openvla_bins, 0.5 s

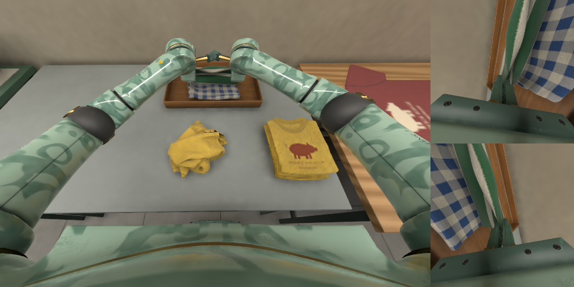R 84 -316 604, 1 -35 94, 3 -94 -35, 4. L -95 -316 604, 1 -35 94, -3 94 35, 3. Base. Head 0 60. Camera 1271, 0 -50 -87

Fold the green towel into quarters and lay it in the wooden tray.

128 176 139 134 129 127 3 128 176 138 134 128 128 4 128 128 128 128 128
